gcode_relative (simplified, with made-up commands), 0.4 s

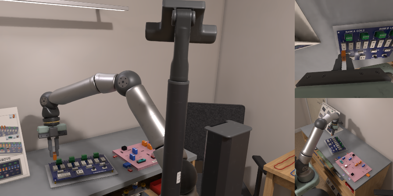R 520 257 95, -26 5 -96, -20 -98 1, 12. Base. Camera -530 622 625, 75 -61 -25, -62 -78 4

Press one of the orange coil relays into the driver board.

G91 G1 X0.6 Y-0.2 Z-23.3 A0.0 B0.0 C0.0 S0.0
